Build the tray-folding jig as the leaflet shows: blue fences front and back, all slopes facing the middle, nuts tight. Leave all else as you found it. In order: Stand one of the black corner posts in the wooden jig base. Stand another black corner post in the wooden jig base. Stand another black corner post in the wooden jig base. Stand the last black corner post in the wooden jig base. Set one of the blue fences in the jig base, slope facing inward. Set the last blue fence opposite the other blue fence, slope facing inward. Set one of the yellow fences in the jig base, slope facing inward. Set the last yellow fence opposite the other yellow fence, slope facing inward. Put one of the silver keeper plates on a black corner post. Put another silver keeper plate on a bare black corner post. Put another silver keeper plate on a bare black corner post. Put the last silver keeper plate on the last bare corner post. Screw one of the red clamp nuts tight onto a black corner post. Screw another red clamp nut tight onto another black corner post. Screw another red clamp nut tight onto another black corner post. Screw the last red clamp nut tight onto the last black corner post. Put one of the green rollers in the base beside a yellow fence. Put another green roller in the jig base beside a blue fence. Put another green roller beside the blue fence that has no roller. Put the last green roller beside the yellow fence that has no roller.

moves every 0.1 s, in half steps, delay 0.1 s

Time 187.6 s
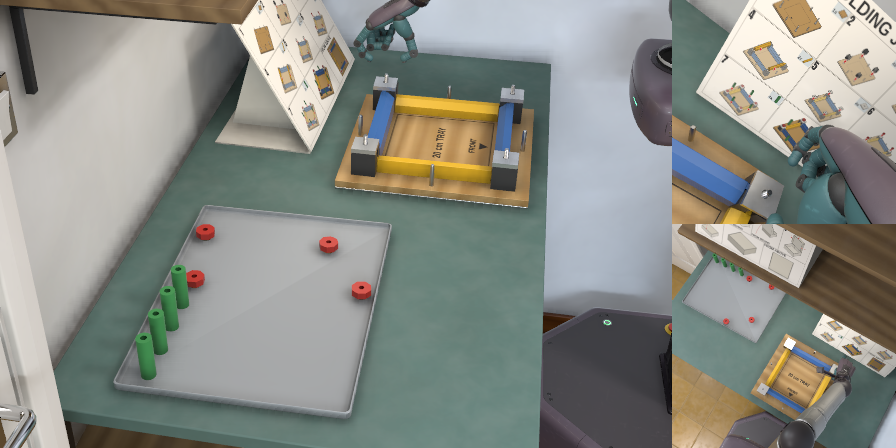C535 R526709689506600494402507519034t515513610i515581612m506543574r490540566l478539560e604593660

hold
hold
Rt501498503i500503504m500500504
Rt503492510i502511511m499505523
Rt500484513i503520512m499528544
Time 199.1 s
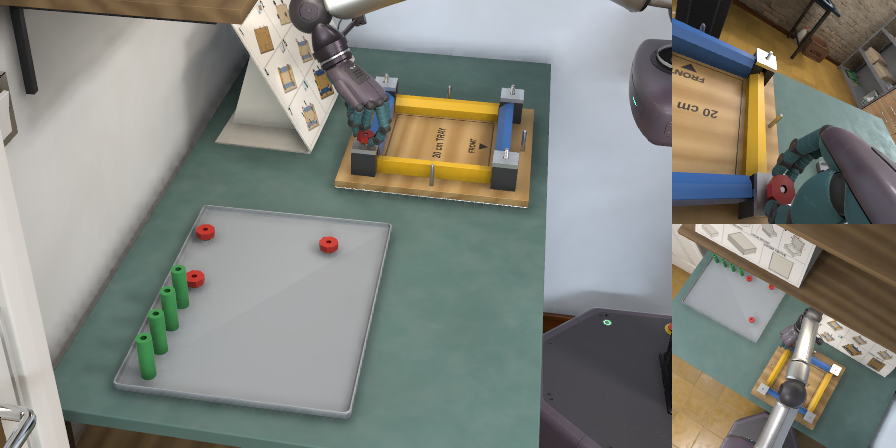C535 R514715628500600501578501438023t515527624i524564625m506566625r490543556l478542551e573636648

Rt501518495i499493498m500491497
Rt501519494i499492498
R502502501500516500500t501520494m500490497
R502502501500542500500e511472518
R502502501500576500500
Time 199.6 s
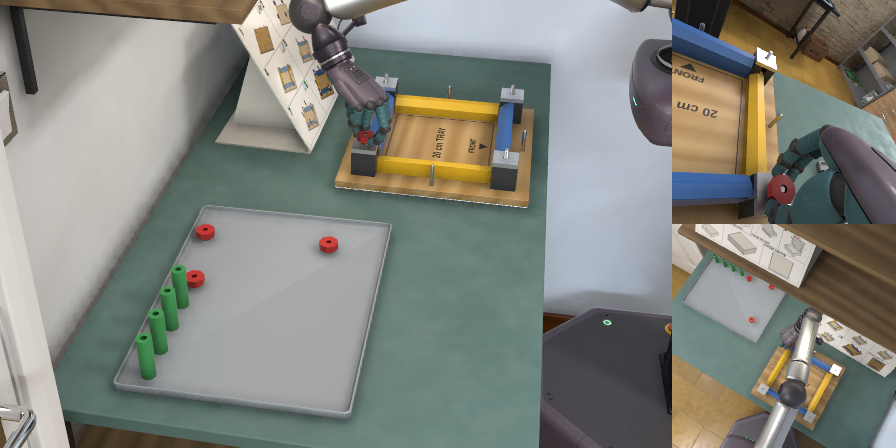C535 R514716628500600501577500436022t515528624i524564625m506566625r490543556l478542551e573636648

R504502499500606500500t501519494
R504502499499626502500
R503502497499636502500t501518495m500490497e562390534
R503502497499640502500
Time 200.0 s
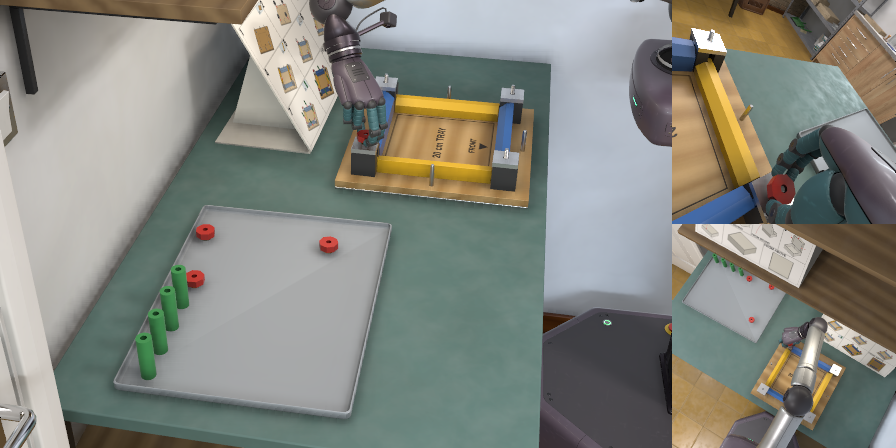C535 R514716628500600501535501406022t515528624i524564625m506566625r490543556l478542551e579623655

R503502499500642500500
R503502499500644500500t501517495i499495498m500492497
R503502499500644500500t501516495m500493497e553424463
R502502501499640502500i499496499m500494498
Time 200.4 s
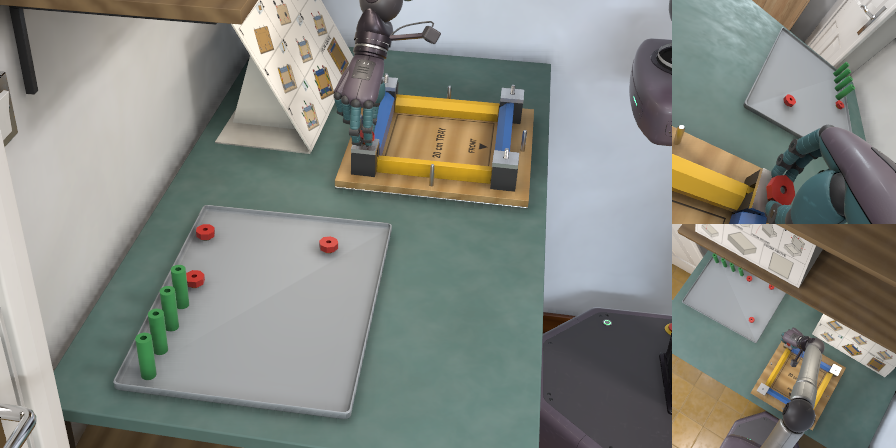C535 R514716628500600500466501406022t514527624i524563625m506565625r490543556l478542551e589606657

R502502501501636503500
R504502501502622501500t503521494i499495499m499492498
R504504501502602501500t503522493i498493498m499490497
R502504501502582501500
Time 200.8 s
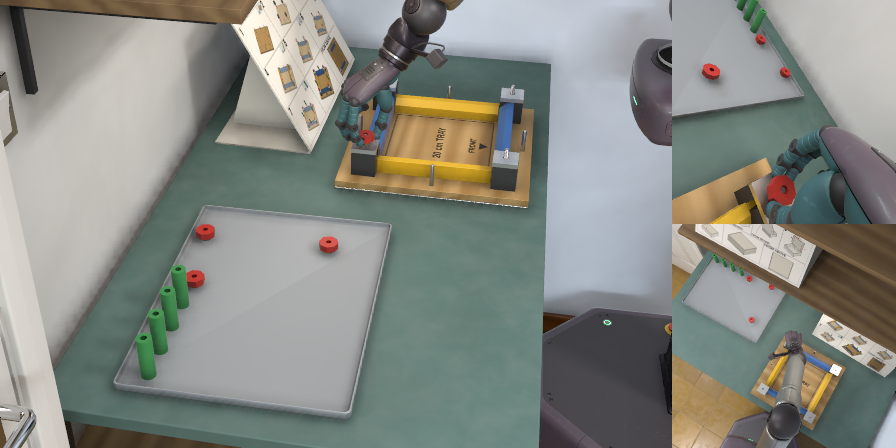C535 R514716627501600500406501467022t513527624i524563625m507566625r490543556l478542551e596597645

R504504501502568501500t504521494
R503504503502560501500
R503504503500558500500
R501502503500558500500t503519494i499492498
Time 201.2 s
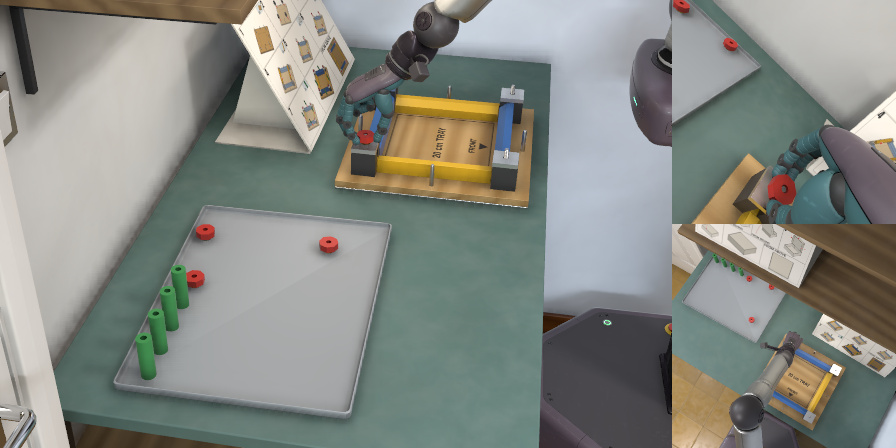C535 R514716627501600500400501510022t514528624i523564625m506566625r490543556l478542551e599598615

R502502501502560501500
R502502501502566501500
R502502501502578501500t501518495i499493498m500491497
R502502501502592501500e532688378
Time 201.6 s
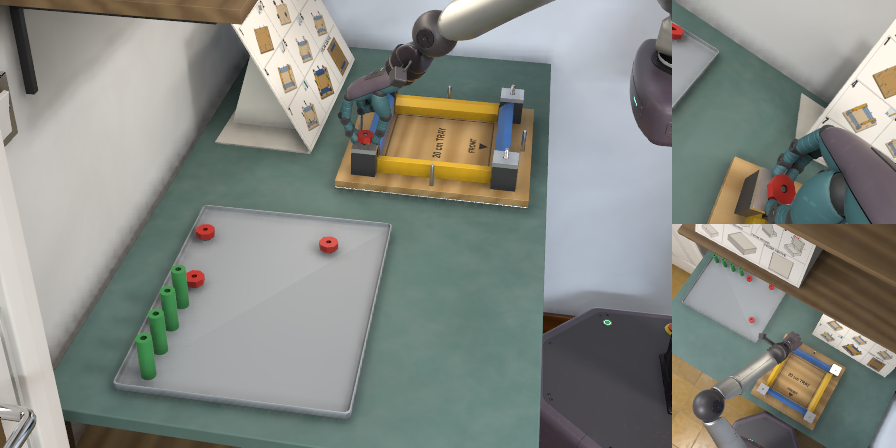C535 R513716627500600500410501543022t515528624i524564625m506566625r490543556l478542551e605615585

R500502500502604501500
R502502501502614501500e490662461
R501502503502626501500
R501502503502634501500
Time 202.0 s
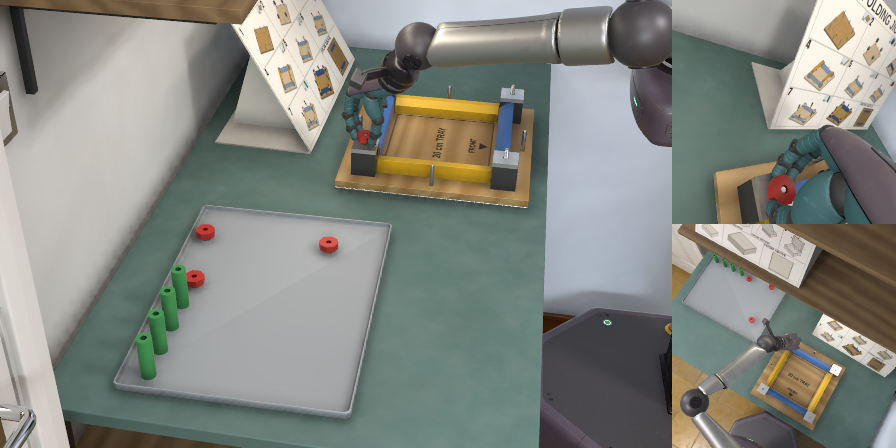C535 R513716627500600499446501584022t514528624i524564625m506566625r490543556l478542551e608644569

R503502503502640501500e410562570
R503502503502642501500t504517495
R503502503501642498500
R505500504501632498500
